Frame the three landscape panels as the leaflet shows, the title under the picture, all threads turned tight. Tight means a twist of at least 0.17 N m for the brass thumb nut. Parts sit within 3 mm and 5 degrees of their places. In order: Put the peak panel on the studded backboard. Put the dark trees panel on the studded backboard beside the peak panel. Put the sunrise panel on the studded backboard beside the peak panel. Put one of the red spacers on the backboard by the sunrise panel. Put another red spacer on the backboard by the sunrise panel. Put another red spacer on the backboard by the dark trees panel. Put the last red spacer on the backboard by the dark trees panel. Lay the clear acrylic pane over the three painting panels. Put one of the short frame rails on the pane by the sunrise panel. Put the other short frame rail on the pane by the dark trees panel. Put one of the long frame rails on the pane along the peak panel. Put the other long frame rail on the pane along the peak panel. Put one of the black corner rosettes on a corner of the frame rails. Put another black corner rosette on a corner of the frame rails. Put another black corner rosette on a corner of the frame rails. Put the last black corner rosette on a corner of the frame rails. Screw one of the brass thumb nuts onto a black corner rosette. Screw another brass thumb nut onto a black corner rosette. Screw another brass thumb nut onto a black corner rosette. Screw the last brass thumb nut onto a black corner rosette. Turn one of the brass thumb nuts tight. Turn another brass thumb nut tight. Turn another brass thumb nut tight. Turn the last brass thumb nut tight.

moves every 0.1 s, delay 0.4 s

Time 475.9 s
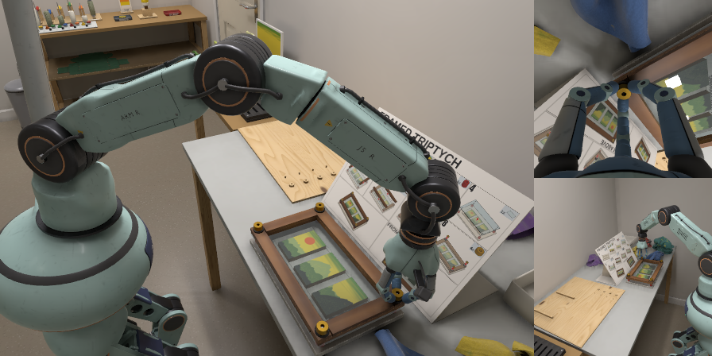C536 R563650362500600501425500566017t500485646i515508647m486509647e488549384

R499500500500550500500m523485484
R499500500500550501500
R499500500500549501500i476489485
R499500500500547500500
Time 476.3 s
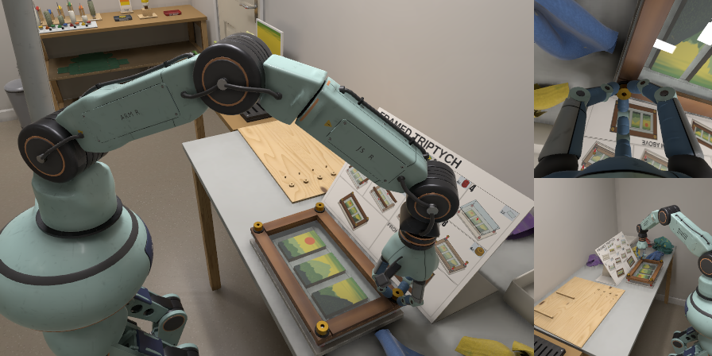C536 R563650362500600501487499599015t500485646i514507646m487508646e488549384

R499500501500537500500
R500500500500526500500t500515492i479491487m520487487
R500500500500522500500t500513494i481493490m518488489
R499500501500521501500t500512494i482494490m516488490
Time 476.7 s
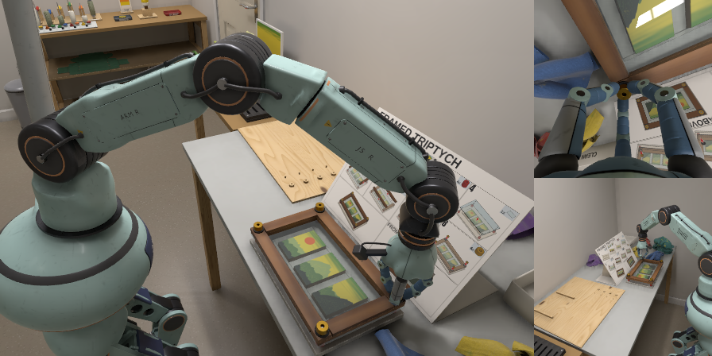C536 R562650362500600501558499581015t500486646i514507646m487508646e488549384

R500501501500520501500
R500501500500518500500t500513493i480494489m517487489
R499501500500512500500t500515492i478493487m519486487
Rt500513493i479494489m517486489
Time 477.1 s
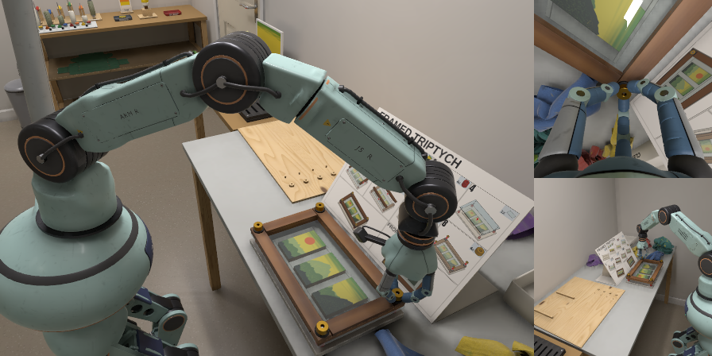C536 R562650362501600501588499547015t500486646i515507646m487509646e488549384

Ri480494489
Rt500515492i478493487m519485487
Rt500517491i476491485m522484485
R500500500500501500500i475490484m523484484
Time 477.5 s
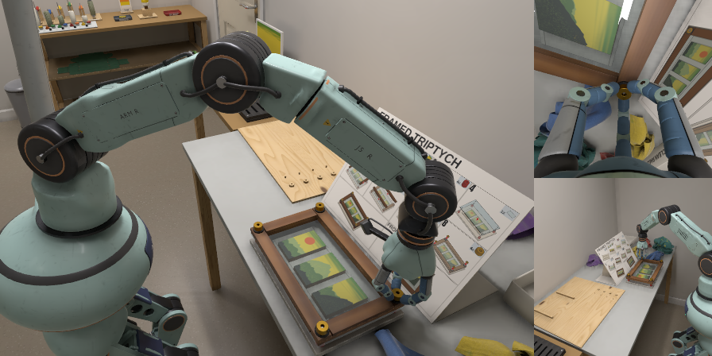C536 R562650363500600500597500523015t500486646i515507646m487509646e488549384

R500500500500506500500
R500500501500512500500
R500500501500515500500
R500500500500516500500t500513493i480494489m517487489
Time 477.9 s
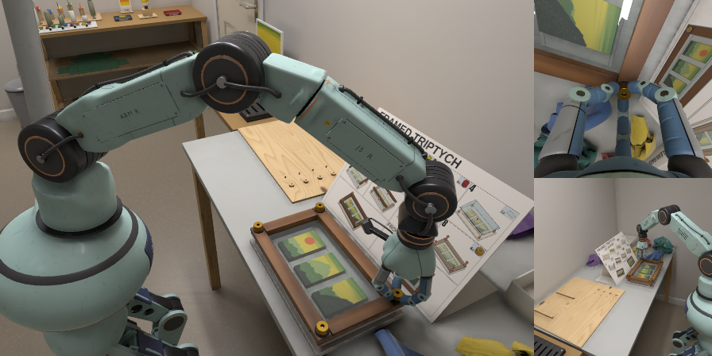C536 R562650363500600500597500522015t500486646i514508646m486508646e488549384

R500500500500517500500t500512494i481495491m516487490
R500500500500516500500
R500501500500510500500i480495490m517487489
Rt500515492i477493487m519485487
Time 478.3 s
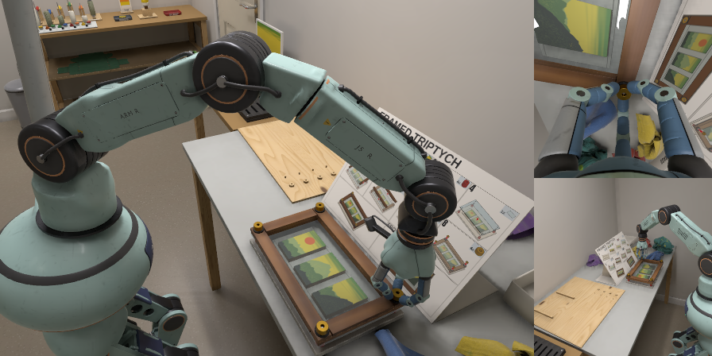C536 R562650363500600500600500508015t500486646i514507646m487508646e488548384

Rt500517491i475492485m521484485
Rt500517490i474491484m522483484
R500501500501501500500
R500501500501507500500i474492484
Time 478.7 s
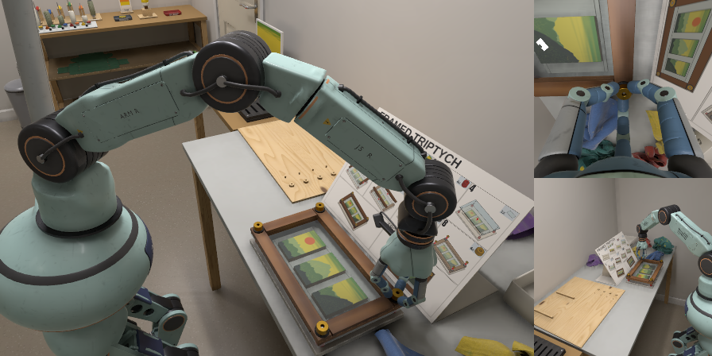C536 R562650363501600500599499487015t500485646i514507646m486508646e488548384

R500501500500513501500
R500501501500515501500
R500501501500516500500
R500501500500516500500
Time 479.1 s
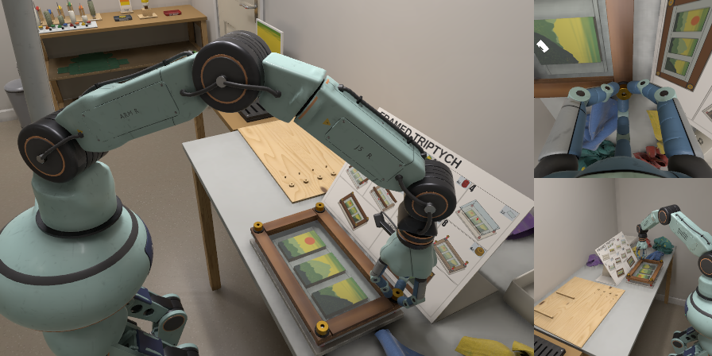C536 R562650363501600500599499484015t500486646i514507646m487508646e488548384

R500501500501516500500
R500501500501511500500
Rt500517491i473494485m521481484
hold
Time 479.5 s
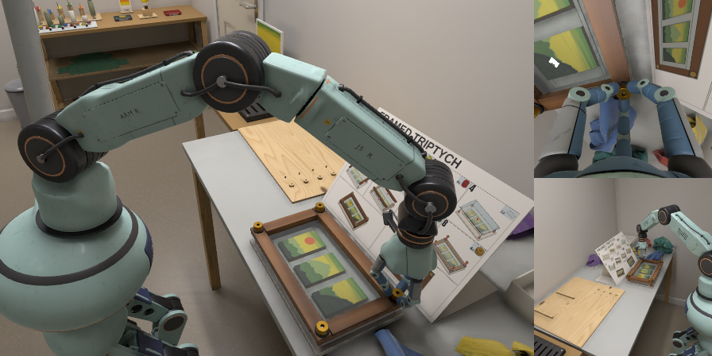C536 R562650363500600500593499463015t500486645i514507646m487510646e488548384

hold
R500500500500505500500
R500500501500511500500
R500500501501513500500i472495484m520480484
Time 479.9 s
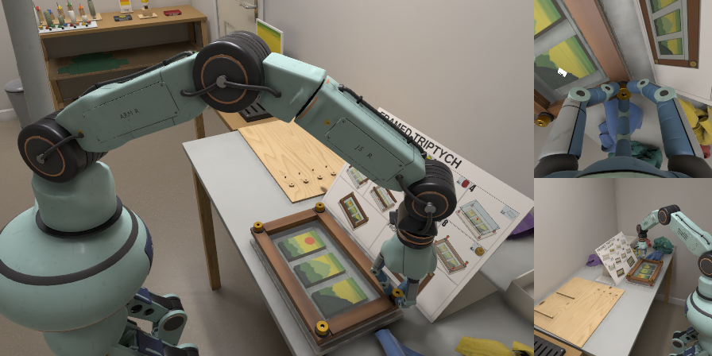C536 R562650363501600500587500451015t500486646i514507646m487509646e488548384

R500500500501513500500
R500500500500513500500
R500500500500513501500
R500500500500508500500
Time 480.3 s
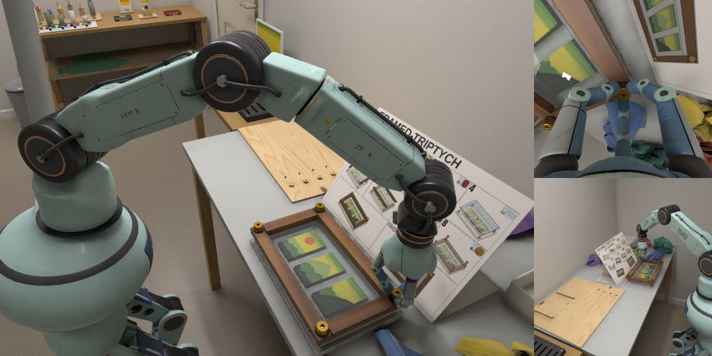C536 R562650363501600500582500443015t500486646i514507646m487509646e488548384

hold
hold
R500500500500507500500
R500500500500514500500
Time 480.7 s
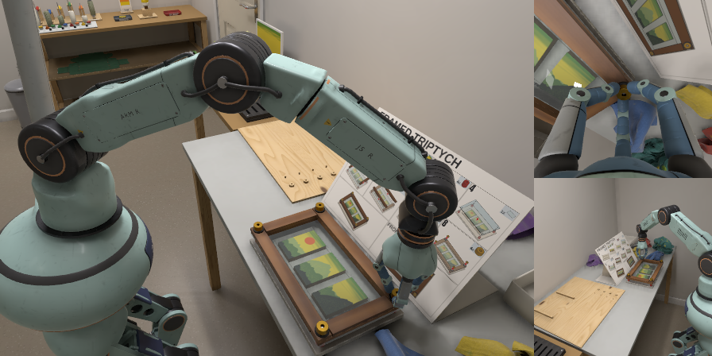C536 R562650363500600500570500429015t500486646i514507646m486508646e488549384

R500500500501516500500
R500500500501516500500
R500501500500517500500
R500501500500516500500i473496485
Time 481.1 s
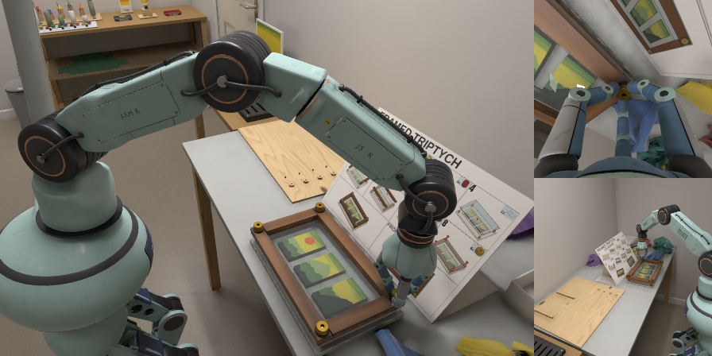C536 R563650363501600500565500424015t500486646i514507646m486508646e488548384

R500501500500510500500
hold
Ri472497484m520478483
hold
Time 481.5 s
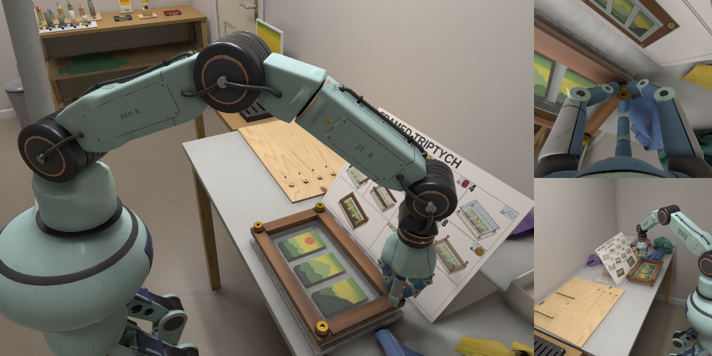C536 R563650363500600500544500410015t500486646i514507646m487509646e488549384

hold
hold
hold
Ri472498484m519477483
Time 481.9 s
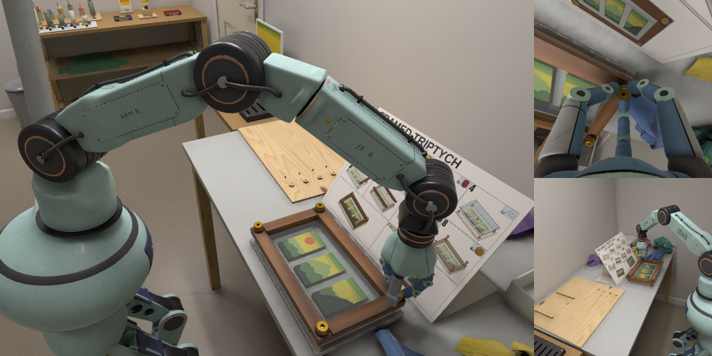C536 R563650363500600500539500408015t500486646i514507646m487510646e488549384

hold
hold
hold
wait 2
R500501500501506500500i472499485
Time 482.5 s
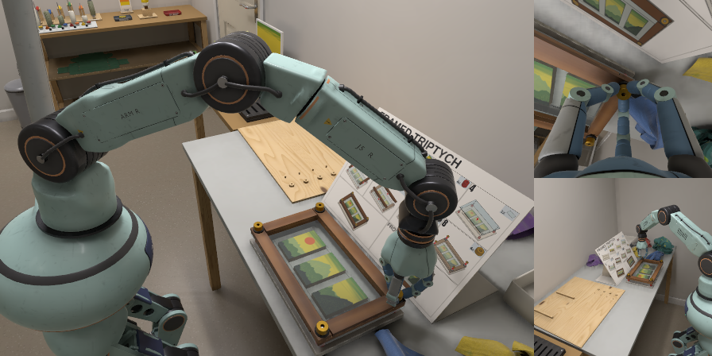C536 R563650363500600500539500408015t500486646i514507646m486509646e488549384

R500501500501511500500
R500501500501513500500
R500501500500512500500
R500500500500508500500
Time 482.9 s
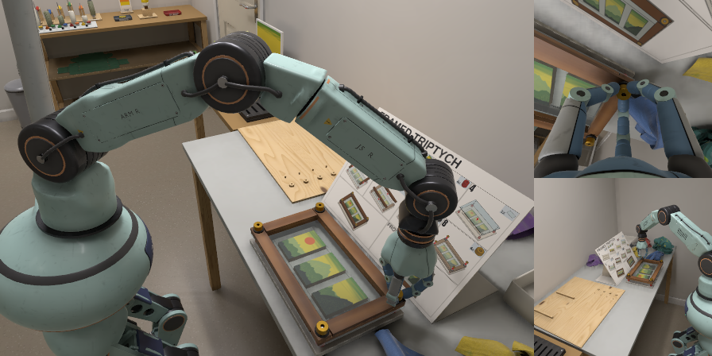C536 R563650363500600500538500408015t500486646i514507646m486509646e488549384

hold
R499500500
hold
R499500500500502500500
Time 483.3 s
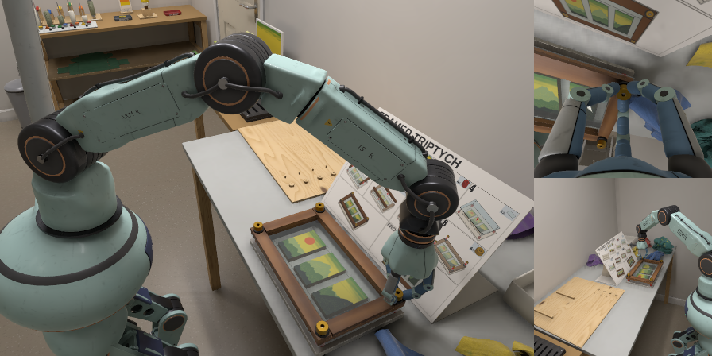C536 R563650363500600500522500403015t500486646i513507646m486509646e488549384

R500500500500507500500
R500500500501513500500
R500500500501516500500
R500500500500516500500
R499500500500510500500
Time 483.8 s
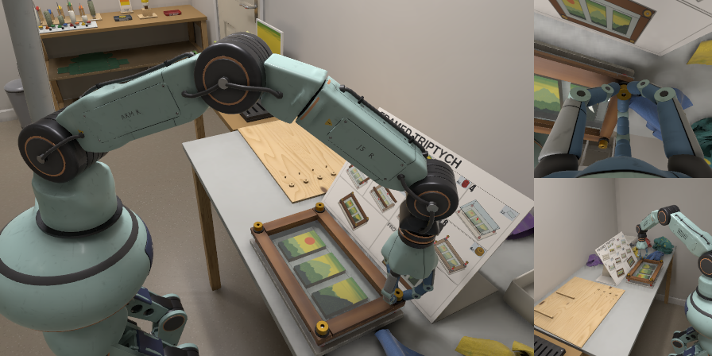C536 R563650363500600500520500402015t500486646i513508646m486508646e488549384

hold
hold
hold
hold
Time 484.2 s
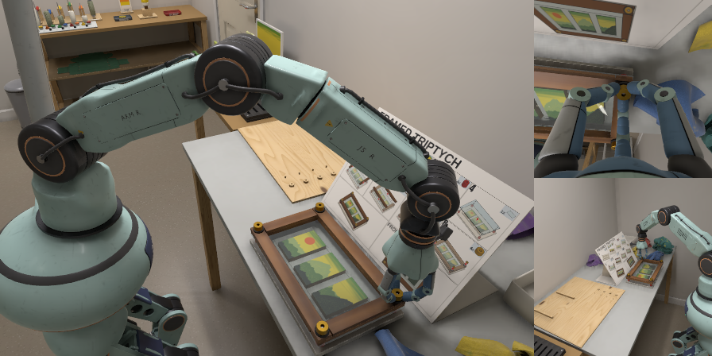C536 R563650363500600501500501400015t500486646i513507646m486509646e488549384

hold
hold
hold
hold
hold
hold
hold
hold
hold
hold
hold
hold
Rt500515491m520477482
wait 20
Rt500515492i473499486m520476482
hold
hold
Rt500508497i486497494m512489493
Rt500500499i499500500m501500500
Rt500498500i502502500m498501500
Rt500496500i502503500m496501500
Rt500494500i504505499m494502499
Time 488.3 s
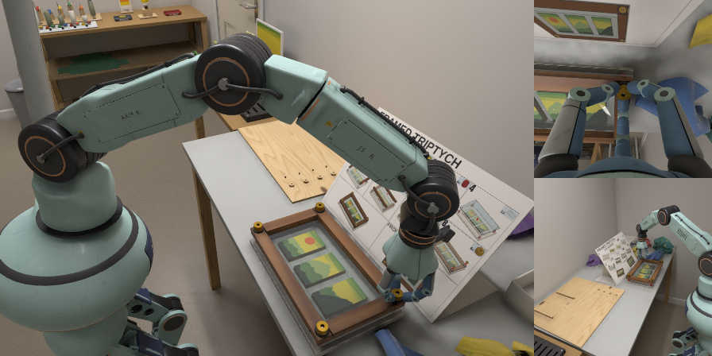C536 R563650363500600501497501400015t500486645i514507646m486508646e488549384

Rt500494501i504505500m495502500
Ri503503500m497501500
hold
Rt500499500
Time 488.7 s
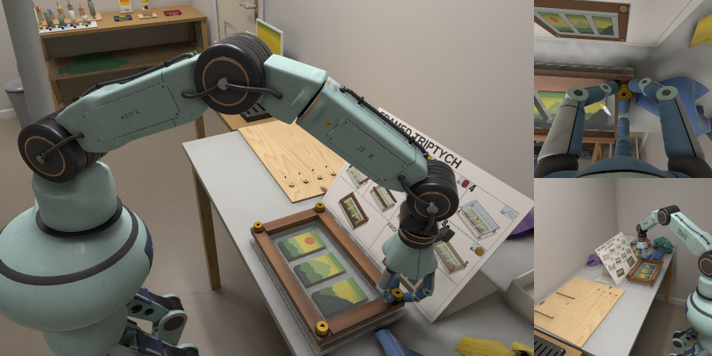C536 R563650363500600501497501400022t500483646i517508646m484510647e488549384

Rt500499500
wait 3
R500499501
R500498501
R500499500
hold
hold
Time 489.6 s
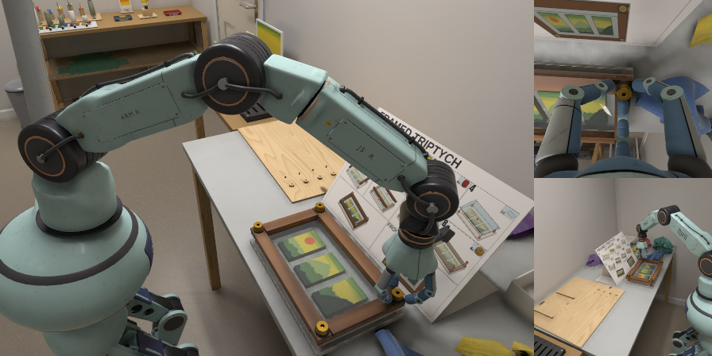C536 R563650363500600501497501400031t500477647i520512646m480512646e488549384

hold
Rt500505500i496498500m504498500
hold
Rt500505500i496498500m504497500
Rt500505500i496497500m504497500
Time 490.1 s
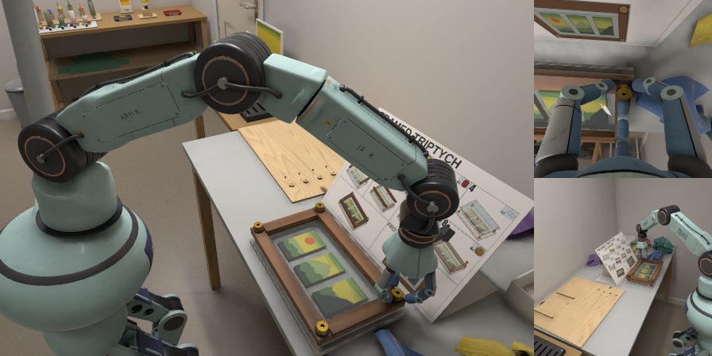C536 R563650363500600501497501400031t500477647i520512646m480512646e488549384

Rt500505500i496497500m504497500
Rt500505500i501500500m501500500
Rt500501499i498499499m502499499
Rt500508496i489494494m511494494
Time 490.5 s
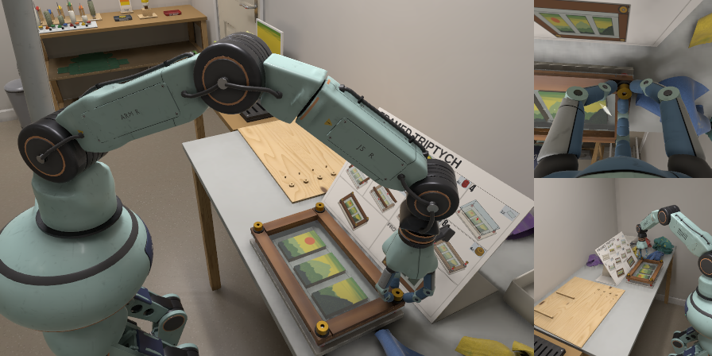C536 R563650363500600501497501400022t500482647i517510646m484509647e488549384

Rt500514492i480488488m520488488
Rt500516491i479488487m522487486
R500500500500503500500i479489488
R500500500500509500500
R500500500500513500500i478490488m522487486
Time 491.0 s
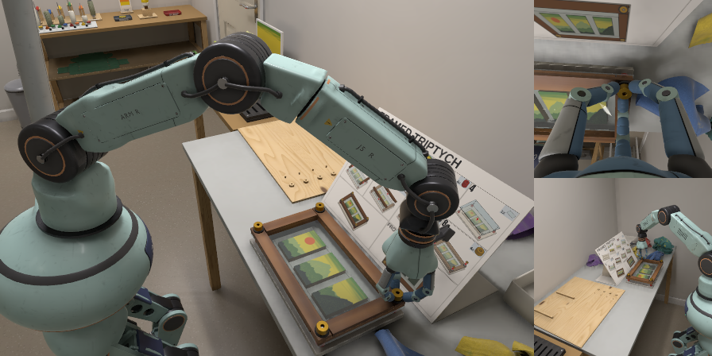C536 R563650363500600501497501400017t500486646i515509646m485509647e488549384

R500500500500514500500t500516491i477490486m522486485
R501501500499514500500t500517490i475490485m523484484
R501501500499513500500i474492485m522483484
R501501500500511500500m521482484
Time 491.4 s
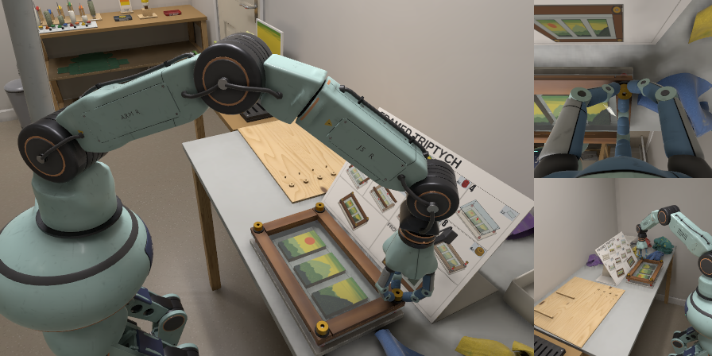C536 R563650363500600501488501401015t500487646i515507646m486509646e488549384

Rt500516491i473494485m520481484
hold
Ri472495485m520480484
hold
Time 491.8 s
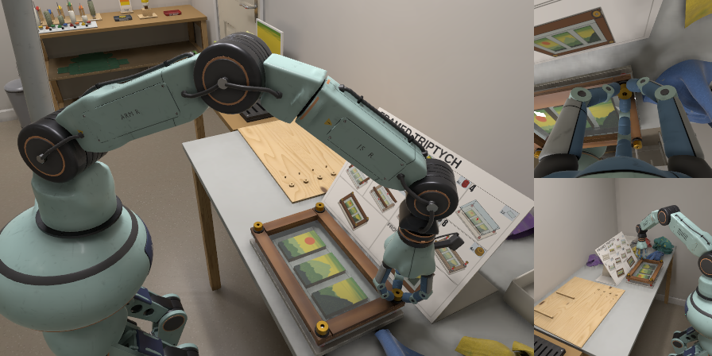C536 R563650363500600500469500405015t500487645i517505646m488511646e488549384

Ri471497485
hold
hold
Ri471498484m520480484
hold
hold
Ri470498484
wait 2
R500501499500506499500
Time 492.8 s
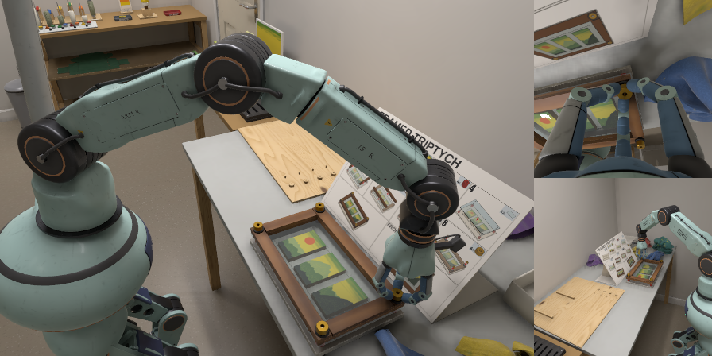C536 R563650363500600500466500406015t500487645i516506646m486509646e488549384

R500501499500511499500
R500501499500513500500t501515492i470499484m523482483
R501501499500512500500
R501501499500508500500
Rt501516491i473493484m521483484
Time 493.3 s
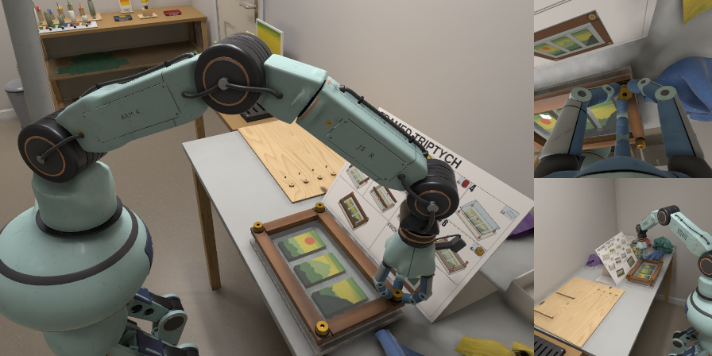C536 R563650363500600500463500407015t500488645i516506646m486507646e488549384

hold
hold
R501500499500508500500
R501500499500515500500
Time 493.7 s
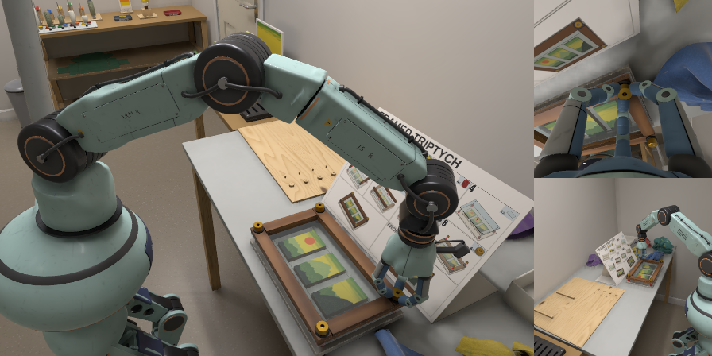C536 R563650363500600500450500414015t500487646i513511646m487508646e488549384

R501501499500517500500t501516491i474492484
R501500499500515500500
R500500499500510499500
Ri474491485m521485485
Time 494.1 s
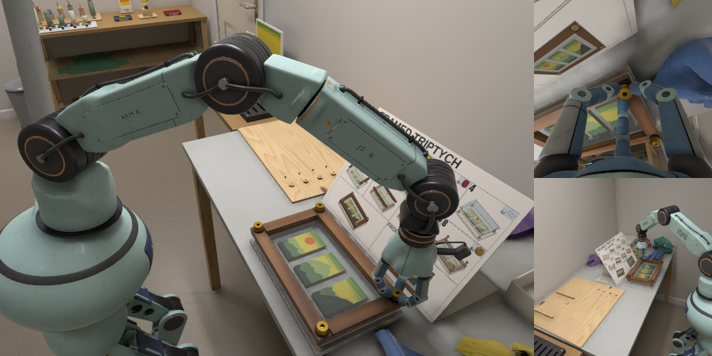C536 R563650363500600500443500418015t500487645i513511646m486507646e488549384

R501500499500502500500
hold
hold
R501500499500507500500
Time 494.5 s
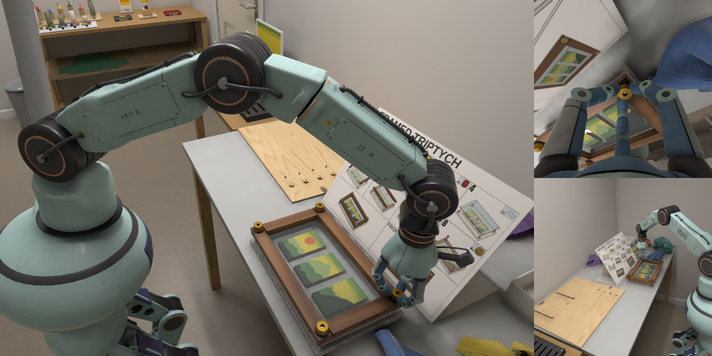C536 R563650363500600500430501428014t500487645i514510646m487507646e488549384

R501500499500514500500
R501501498500517500500
R501501498500516500500
R501501498500510500500
